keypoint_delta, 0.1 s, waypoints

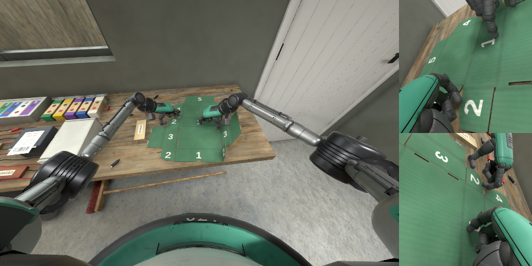R 51 518 456, 3 100 9, -94 0 34, 52, tips 15 2 124, 14 94 125, 6 44 72, -10 41 64, -21 40 58. L -156 534 503, 8 100 6, -82 10 -57, 31, tips 15 -15 107, 16 -79 108, 6 -44 74, -10 -40 66, -22 -39 60. Base. Head 1 50. Camera 534, 0 79 62, 100 0 0

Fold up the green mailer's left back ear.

R502520502503497496512502492t501502500i501496501m500500499r500500500l500500500 L509504503496501497503500503t501500501i500500500m500500500r500500500l500500500 B500500500 E504496
